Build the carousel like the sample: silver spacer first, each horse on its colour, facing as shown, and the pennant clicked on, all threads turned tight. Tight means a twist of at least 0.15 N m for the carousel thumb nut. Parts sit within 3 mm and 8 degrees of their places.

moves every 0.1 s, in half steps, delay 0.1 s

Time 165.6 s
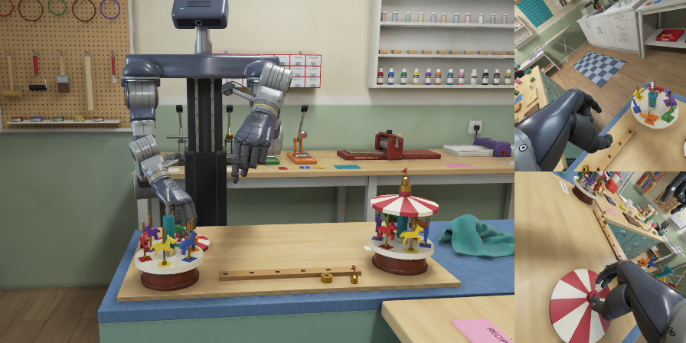C512 R450598540503600497576496436025t518534621i523574625m506573625r490540566l479539560e410587619 L492550493483598504525500597030t515485624i515422625m506456575r491460566l479461559e508543579

Rm500495500
Rt496489505i500497500m500495500
Rt496489505i500497500m500495500
Ri500497500m500495500
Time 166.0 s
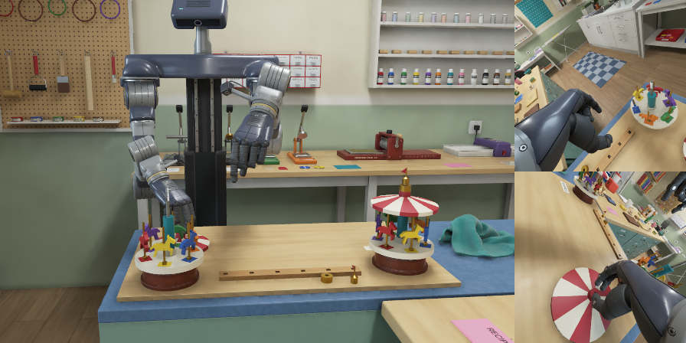C512 R450598541503600498576496436015t519537619i523569625m506566625r490540566l479539560e410587619 L491550493483598504525500597030t515485624i515422625m506456575r491460566l479461559e508542579

Rt496490505i500497500m500495500
Rt496486505i500497500m500495500
Ri500497501m500495500
Ri500497501m500501500
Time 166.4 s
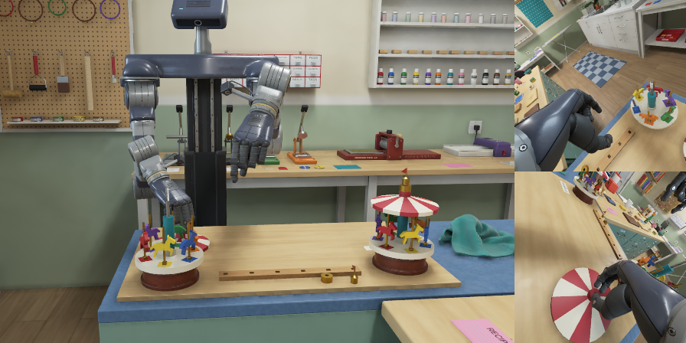C512 R450598541503600497577496436010t519537620i523565625m506560626r490540566l479539560e410587619 L491550493483598504525500597030t515485624i515422625m506456575r491460566l479461559e508542579

Ri500495500
R496540504i500494500
Ri500494500
Rt496492504i500497499m500497499
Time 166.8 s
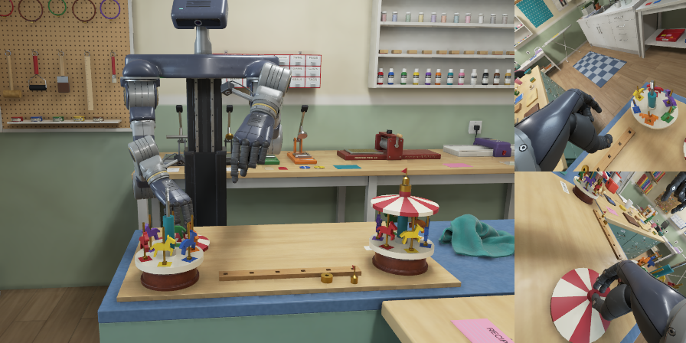C512 R450598540503600497577496436009t519537620i524560626m506561625r490540566l479539560e410587619 L491550493483598504525500597030t515485624i515422625m506456575r491460566l479461559e508542579

Rt496494504i499497498m500496499r500500498l500500498
Rt497495503i499496498m500495499
R499534506r500500497l500500498
R501526506t497495503r500501498l500501498
R505512508t497497503i499496499m500496498r500501498
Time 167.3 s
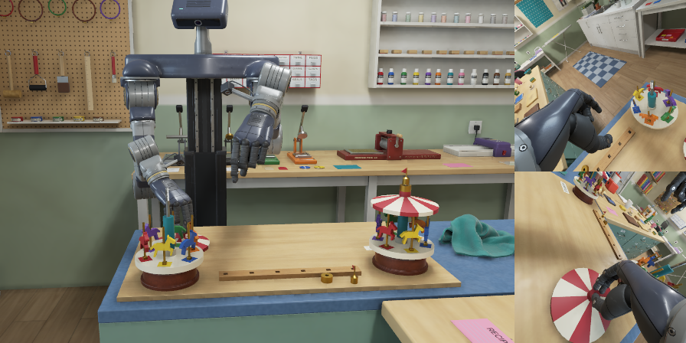C512 R450598540503600497577496436007t519537620i524559625m506559625r490540564l478539558e410587619 L491550493483598504525500597030t515485624i515422625m506456575r491460566l479461559e508542579

R509492511
R515460507t498499501i500497499m500495498r500500498l501500498e518492480
R522422500t499502499i500498499
R526400496t500507498i500495499m499495499r499501498l500501498
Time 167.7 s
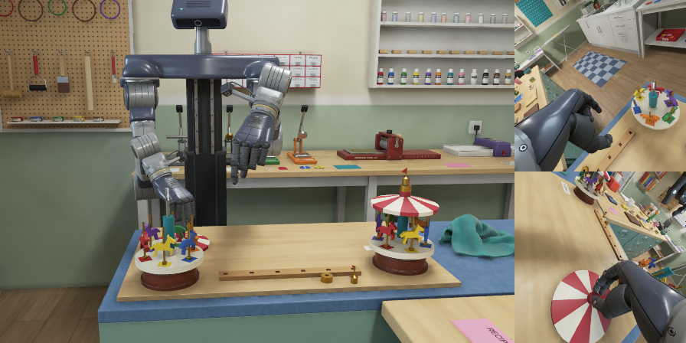C512 R451595541502600499577498436005t516535622i523555624m506555624r490541561l478540556e412587617 L491550492483598505525500597030t515485624i515422625m506456575r491460566l479461559e508543579

R523402492t499498503i501501502m500500502r500499505l500499505
R514440495i501501502m500499502r500499506l500499505
R504482500t499499502i501499501m500498501
Rt500505500i500496500m500497500
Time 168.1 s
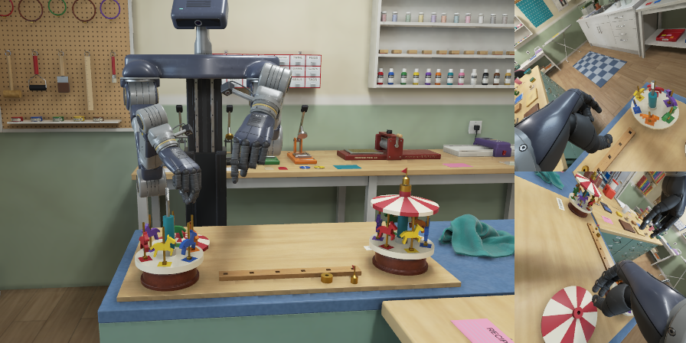C512 R456576539502600498577497436003t515535624i524554625m506553625r490540565l479539559e418581605 L492550493483598504525500597030t515485624i515422625m506456575r491460566l479461559e508543579

Rt500501500i500501500m500506500 L498498504
R496506504500506500500t500490500i500515500m500516500
R494518505500512500500t500481500i502525501m500523501
R487534507500520500500t500483500i500520500m500518501
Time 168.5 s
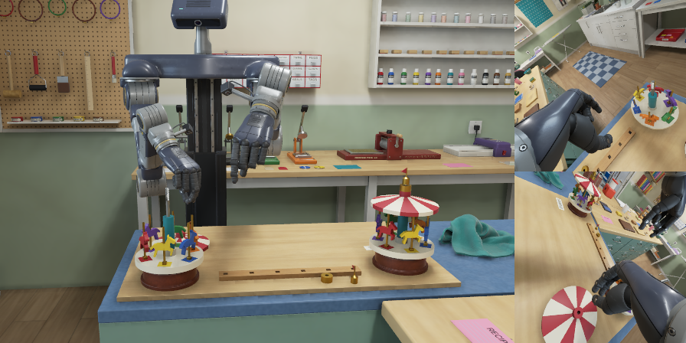C512 R456576539502600498576497436001t515537624i524553625m506555625r490540566l479539560e418581605 L491550493483598504525500597030t515485624i515422625m506456575r491460566l479461559e508543579

R477548508500526500500m500510500
R473554508498526500500
R477556510498522500500t500498500
R485550509500514500500
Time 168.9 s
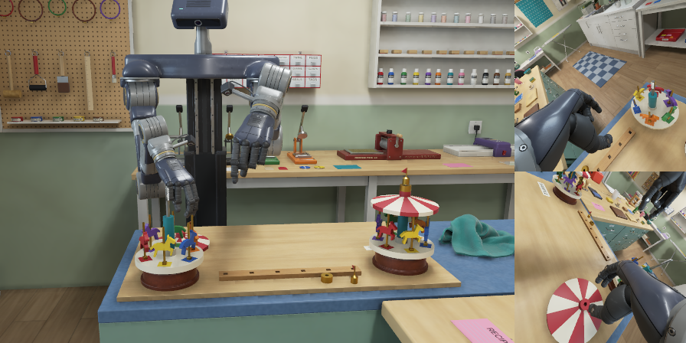C512 R452586541502600498563497423042t515518624i524576626m506576625r490540566l479539560e414586615 L491550493483598504525500597030t515485624i515422625m506456575r491460566l479461559e508543579

R493540507500506500500
R498522502
hold
R500500502
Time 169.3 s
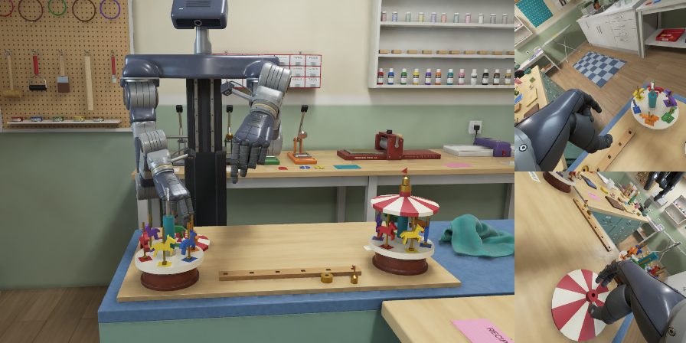C512 R450595542502600498558497419043t515517624i524576625m506576625r490540566l479539560e411588622 L491550493483598504525500597030t515485624i515422625m506456575r491460566l479461559e508543579

hold
hold
R500510502
R500524502
R500528502
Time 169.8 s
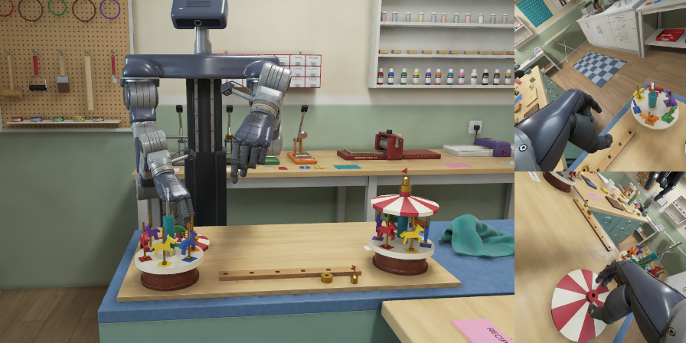C512 R450596542502600498558497419043t515517624i524576625m506576625r490540566l479539560e411588623 L491550493483598504525500597030t515485624i515422625m506456575r491460566l479461559e508543579

R500522502500502502500
R500512502
hold
R500500502
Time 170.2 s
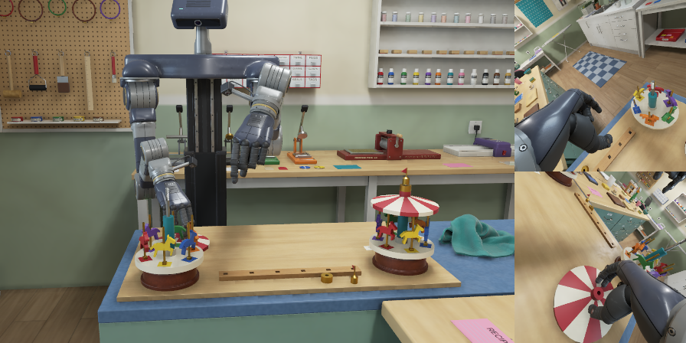C512 R450601542501600498557498418043t515517624i524576625m506576625r490540566l479539560e410589625 L491550493483598504525500597030t515485624i515422625m506456575r491460566l479461559e508543579

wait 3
R500498500
hold
R500500500
hold
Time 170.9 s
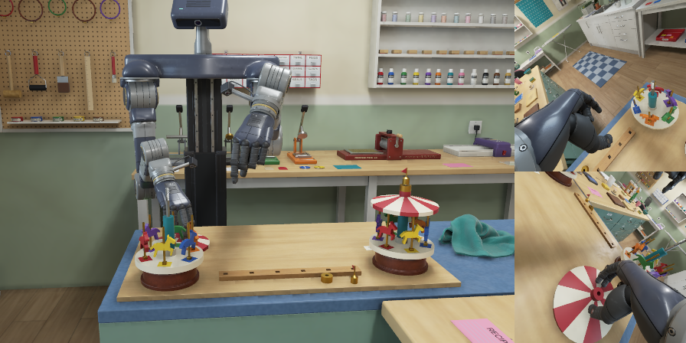C512 R450601541501600498557498418043t515517624i524576625m506576625r490540566l479539560e410589625 L491550493483598504525500597030t515485624i515422625m506456575r491460566l479461559e508543579

hold
Rt500503500i500497500m500498500
Rt500506500i500495500m500495500
Ri500495500
Rt500505500i500495500m500495500
Rt500504500i500495500m500495500
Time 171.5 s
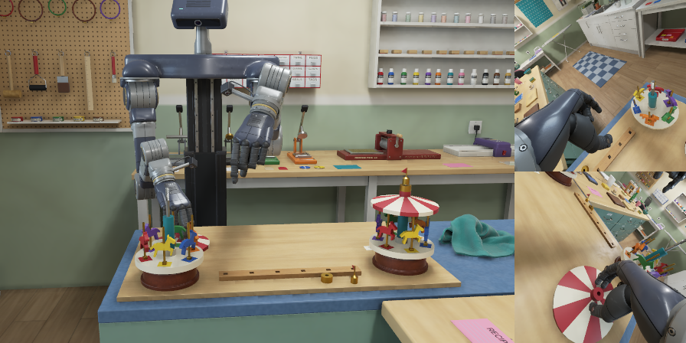C512 R450601541501600498557498418034t515522624i524571625m506572625r490540566l479539560e410589625 L491550493483598504525500597030t515485624i515422625m506456575r491460566l479461559e508543579

Rt500504500i500495500m500495500
Rt500504500i500494500m500495500
Rt500505500i500494500m500495500
Rt500505500i500494500m500495500
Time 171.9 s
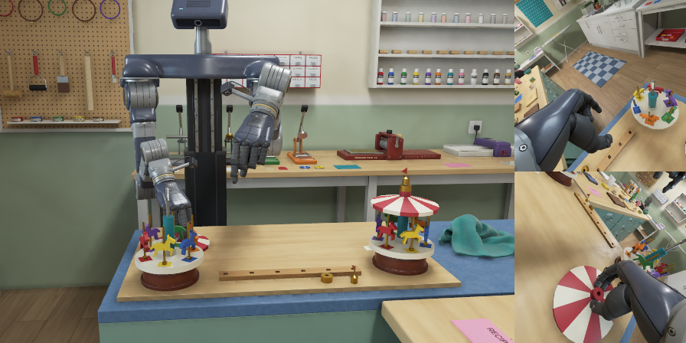C512 R450601541501600498557498418024t515526625i524565626m506566625r490540566l479539560e410589625 L491550493483598504525500597030t515485624i515422625m506456575r491460566l479461559e508543579

Rt500501500i500499500m500495500
Rm500495500
Ri499500499m500494499
Rt500501499m500493499
hold
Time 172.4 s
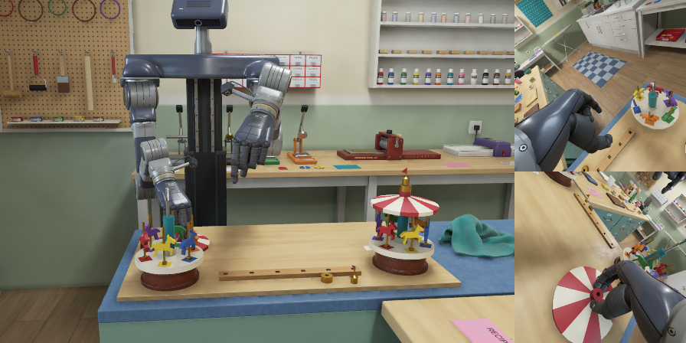C512 R450600541501600498557498418021t515526625i524563626m506562626r490540566l479539560e410589625 L491550493483598504525500597030t515485624i515422625m506456575r491460566l479461559e508543579

Rt500511498i500497500m500497499
Rt501520495i499493498m500494497r500500497l500500498
Rt502527492i498489497m499490495l501500497
R500494502i498490496r500500497
